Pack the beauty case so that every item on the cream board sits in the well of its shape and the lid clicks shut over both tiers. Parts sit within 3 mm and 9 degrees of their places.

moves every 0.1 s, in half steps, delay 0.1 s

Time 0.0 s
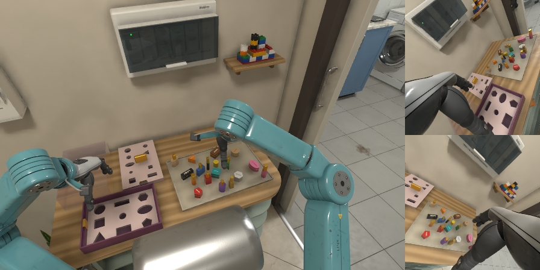C542 R512622369500600500509500600096t515488623i521606624m504606625e568614331 L423629344500600500491500400096t515512623i521394624m504394625e369631308

hold
R499492497 L501494498
R500476496e497480492 L500478496e502480496
R499458493502500501500e495466487 L501460494502500501500e501464492
R500450496e490462487 L500450496e503456493
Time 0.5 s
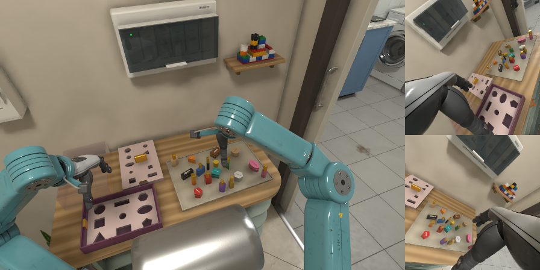C542 R512619369500600500509500600096t515488623i521606624m504606625e568613330 L423626343500600500491500400096t515512623i521394624m504394625e370629309

R500458500e489468491 L500456500500500500500e504462500
R501470507498500499500e493472492 L499468506e501468498
R501486507e497482497 L499484506e498478495
R500498504 L500496504
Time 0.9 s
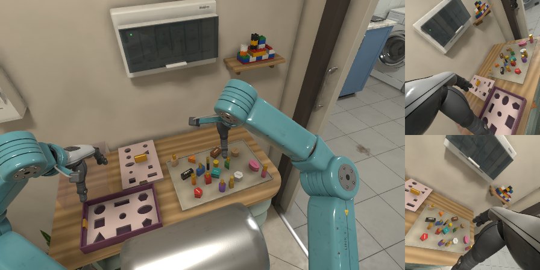C542 R512610369500600500509500600096t515488623i521606624m504606625e566604328 L423617343500600500491500400096t515512623i521394624m504394625e370620307

hold
hold
L501498498500500500500
hold
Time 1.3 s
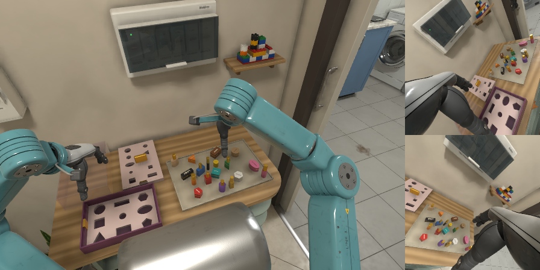C542 R512611370500600500509500600096t515488623i521606624m504606625e566605328 L423618344500600500491500400096t515512623i521394624m504394625e370620307

B503497502
B509490507
B517482513
B526474519
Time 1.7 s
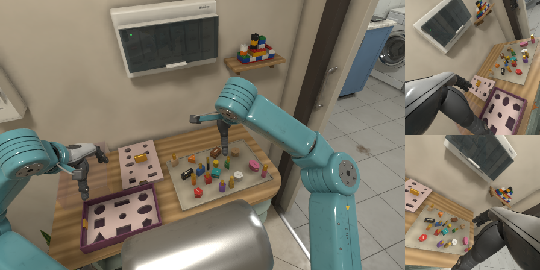C542 R512610372500600500508500600096t515488623i521606624m504606625e567605330 L425618345500600500492500400096t515512623i521394624m504394625e372620308

B533467525
B538462529
B542459532
L500500500 B544456533
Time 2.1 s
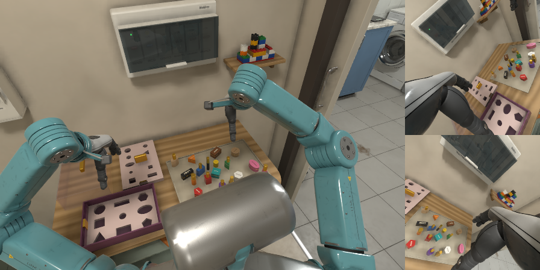C542 R519611390500600500499500600096t515488623i521606624m504606625e578605354 L434618355500600500501500400096t515512623i521394624m504394625e385620313

B545456533
B544457533
B541459531
B536463528
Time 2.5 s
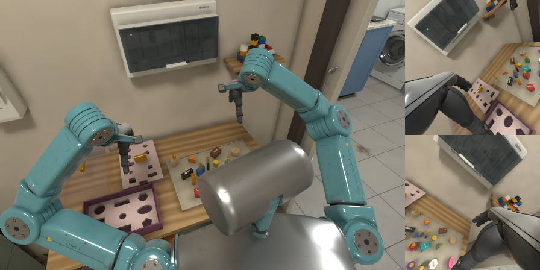C542 R525611410500600500489500599096t515488623i521606624m504606625e587605380 L444618367500600500511500401096t515512623i521394624m504394625e400620320

B531469524
B524476519
B516484512
B508492506
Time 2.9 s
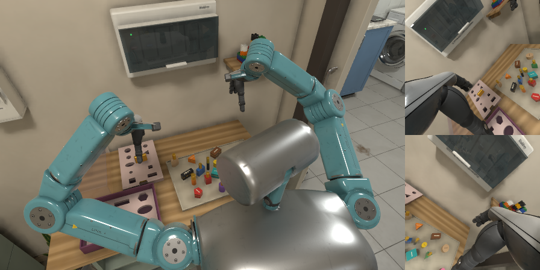C542 R527611422500600500483500599096t515488623i521606624m504606625e590605394 L449618373500600500517500401096t515512623i521394624m504394625e406620323

hold
hold
hold
hold
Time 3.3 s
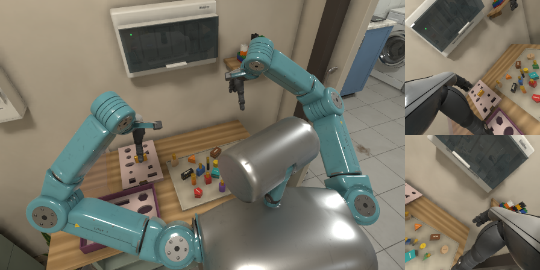C542 R527611422500600500482500598096t515488623i521606624m504606625e591605397 L449618374500600500518500402096t515512623i521394624m504394625e407620324

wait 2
Li501500500
Li502500500m501500500
Li502500500m502500500
hold
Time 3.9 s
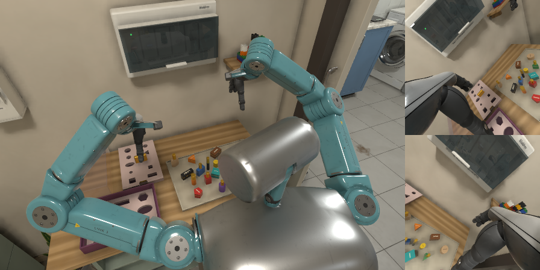C542 R527611422500600500482500598096t515488623i521606624m504606625e591605397 L449618374500600500518500402096t515512623i523395624m505394625e408620324

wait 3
R503500499 L504500502500502500500i500502501
R521506498e526498501 L522500505500508500500t500495501i500509501m500506500e505490504
R545512498e555498500 L544500513500516500500t500489501i500514501m500512500e509480510
R574520496e589496496 L574498520500526500500t500488501i501512500m500512500e517474530
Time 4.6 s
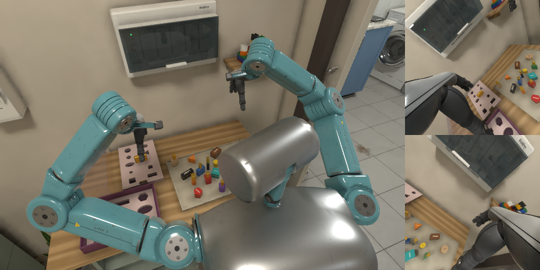C542 R530611422500600500482500598096t515488623i521606624m504606625e597604397 L452618375500600500514500401094t515509624i523402626m506398625e408618325

R594526492e614494485 L595500527500534500500t500487500i501510500m500512500e524472548
R604530492e625494470 L604502531500538500500t500488500i500511500m500512500e531470558
R607530491e624498459 L607500530500540500500t500488500i500511500m500512500e536470562
R607530491e618504452 L607500530501540498500t500488500i500511500m500512500e541474564
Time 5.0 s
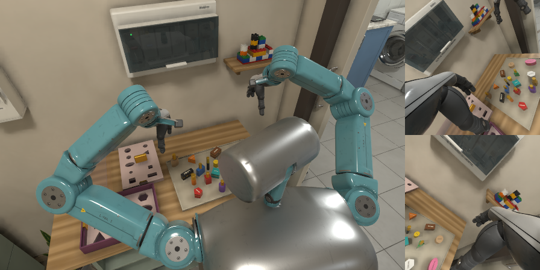C542 R550617420500600501482499598096t515488623i521606624m504606625e622604391 L472618380499600500489500401062t515492624i524417626m506414625e415611337

R607530491e607522456 L607502530501540498500t500489500i500512500m500512500e546478564
R606530493e597540460 L606508532501540498500t500490500i500506500m500512500e548484565
R606530493e588548460 L606520532498538499500t500491500i500506500m500505500e549492566
R606530493e584552454 L601538530500536500500t500497500m500504500e548504565
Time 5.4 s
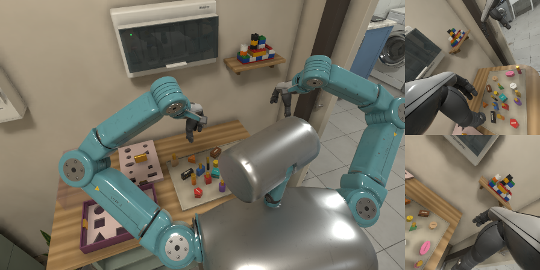C542 R572624418500600500482499598096t515488623i521606624m504606625e643611382 L495619387499600500460500408035t515479625i524428626m506429625e425607351

R605530490 L592558526501534498500t500497500e540526566
R605530490 L577576524501530498500t500496499i500503499m500504499
R604530492 L564588520501524498500t500498500i500501500m500501500
R606530493 L551600514501520498500
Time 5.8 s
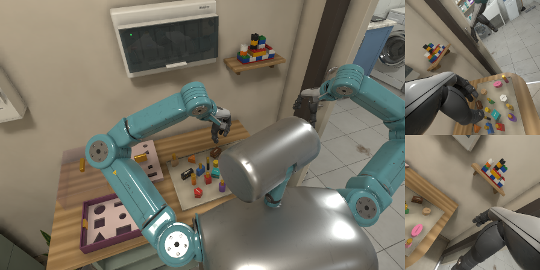C542 R595630416500600500482499598096t515488623i521606624m504606625e659623370 L513632392499600500440499420026t515474624i524433625m506433625e433614364

R607530491 L541606512501516498500i500499500
R605530490 L529610509500512500500
R604530492 L522610505500508500500e499550517
R604528492 L516612503
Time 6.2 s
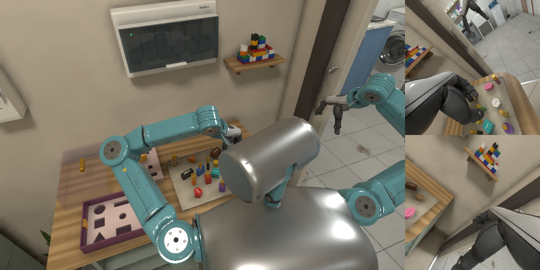C542 R615636415499600500482500598096t515488623i521606624m504606625e667633358 L521652395499600500432500426027t515475625i524432625m506432625e434623369

R600528492 L510610502501504498500
R579522494 L505594502
R554516496 L502570501
R528508497 L500540500
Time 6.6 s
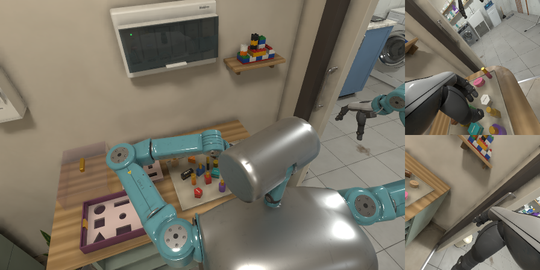C542 R635642413499600500482500598096t515488623i521606624m504606625e671641345 L523674395500600500430500429027t515475625i524432625m506432625e434635371

L500518500
hold
hold
hold
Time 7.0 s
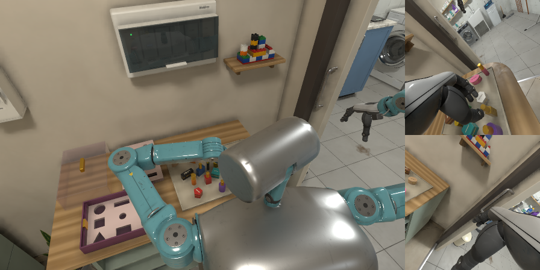C542 R639643413500600500482500598096t515488623i521606624m504606625e672642343 L524680395500600500430500429027t515475625i524432625m506432625e433639372

hold
L498512499
L498528499500502500500
L498538499
L499540497
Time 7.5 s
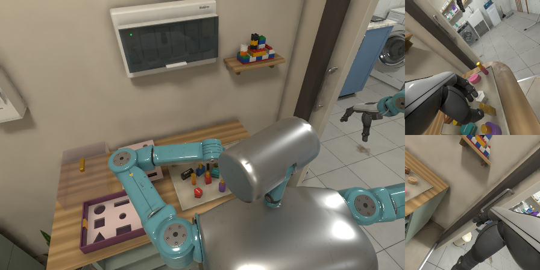C542 R639643413500600500482500598096t515488623i521606624m504606625e672642343 L523683395500600500430500429027t515475625i524432625m506432625e433640371

L501536498
L500528500
L500514500
hold
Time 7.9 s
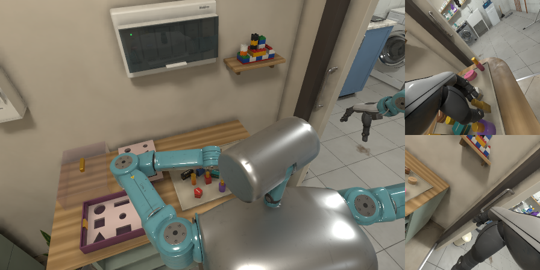C542 R639643413500600500482500598096t515488623i521606624m504606625e671642343 L523690395500600500429500429027t515475625i524432625m506432625e433645371

hold
L500500500
Lt500496500i500502500m500503500
Lt500494500i500505500m500505500
Lm500505500
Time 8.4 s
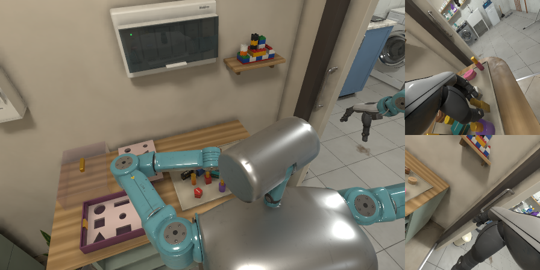C542 R639643413500600500482500598096t515488623i521606624m504606625e671642343 L523691395500600500429500429024t515473625i524433625m506434625e433646371

Lt500495500i500505500m500505500
Lt500495500i500505500m500505500
Lt500495500i500505500m500505500
Lt500495500i500505500m501505500
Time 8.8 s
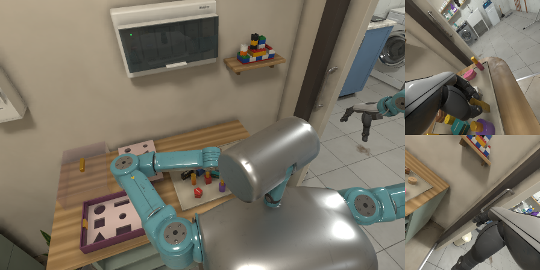C542 R639643413500600500482500598096t515488623i521606624m504606625e671642343 L523691395500600500429500429011t515466625i524440625m506440626e433646371

Lt500499500i500505500m501505500
Lt500497499i499501499m500501499
Lt500492497i499502499m499502498
Lt501488496i499503498m499503497
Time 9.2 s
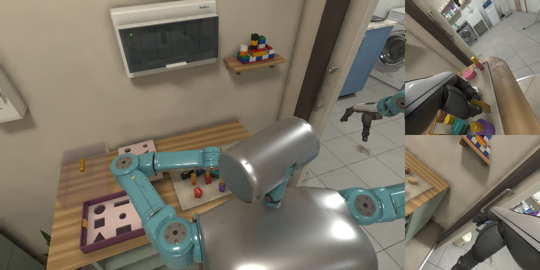C542 R639643413500600500482500598096t515488623i521606624m504606625e671642343 L523691395500600500429500429008t515466625i524442626m507443626e433646371

Lm500504498
L500498500i499505498m500505498
L500494500
L500488500e500484500
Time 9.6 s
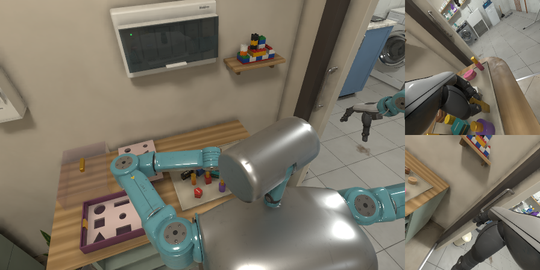C542 R639643413500600500482500598096t515488623i521606624m504606625e671642343 L523690395500600500429500429007t515464624i524441625m506442625e433646371

L500472500
L497454501
L485430504
L466418511
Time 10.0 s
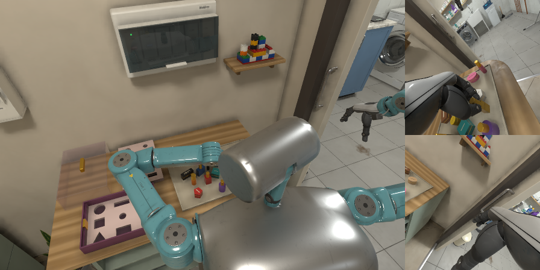C542 R639643413500600500482500598096t515488623i521606624m504606625e671642343 L523683395500600500429500429006t515464624i524441625m506442625e432641371

L438432521
L413456529500498500500
L398478531
L396490532499498502500
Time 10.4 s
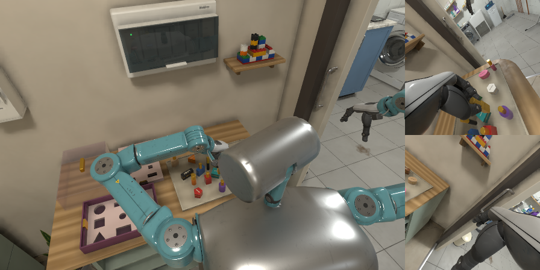C542 R639643413500600500482500598096t515488623i521606624m504606625e672642343 L508670400500600501430501429006t515463624i524441625m506442625e424636363

L395498534499498502500e451506434
L393500533500496500500e457508435
L393500533
L393500533499498502500
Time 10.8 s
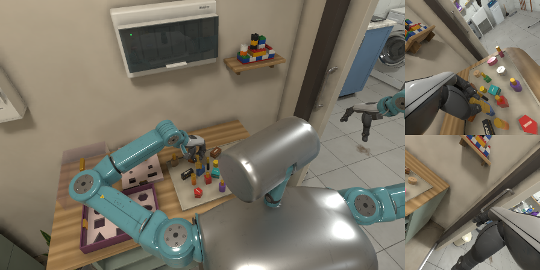C542 R639643413500600500482500598096t515488623i521606624m504606625e671642343 L486670407501600500431501427006t515463624i524441625m506442625e413638349

L395500534499498502500
L395500534
L393500533499496502500
L394502531
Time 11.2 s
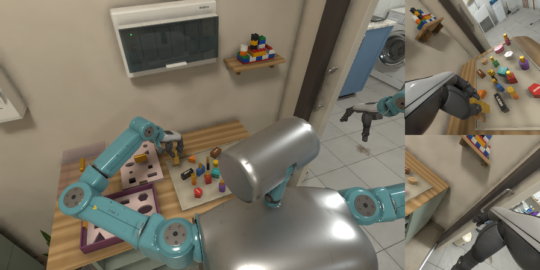C542 R639643413500600500482500598096t515488623i521606624m504606625e672642343 L463670414500600500432500426006t515463624i524441625m506442625e409641340

L396506532
L398512533502498501500e498500495
L405530530
L419548525
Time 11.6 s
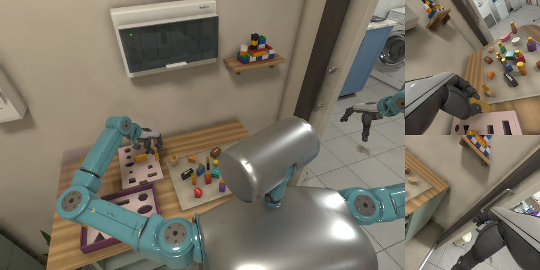C542 R639643413500600500482500598096t515488623i521606624m504606625e672642343 L441672421500600500434500425006t515463624i524441625m506442625e408642338

L451560516499498502500
L482558507
L497538501
L500518500
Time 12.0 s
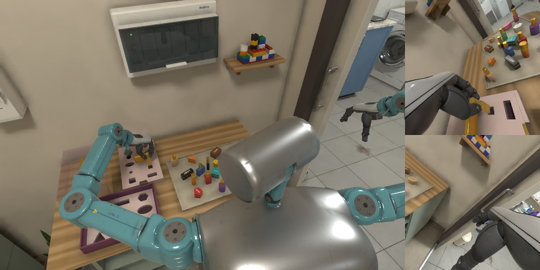C542 R639643413500600500482500598096t515488623i521606624m504606625e672642343 L432683424500600499434499425006t515463624i524441625m506442625e408645338

hold
hold
L501500498
hold
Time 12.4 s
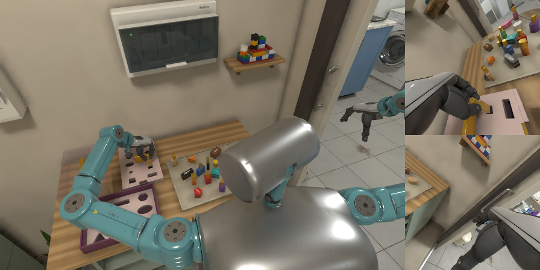C542 R639643413500600500482500598096t515488623i521606624m504606625e672642343 L432685424500600500434500425006t515463624i524441625m506442625e408646338

hold
L500506500502496496500
L499512497503492493500
L499514497502492495500
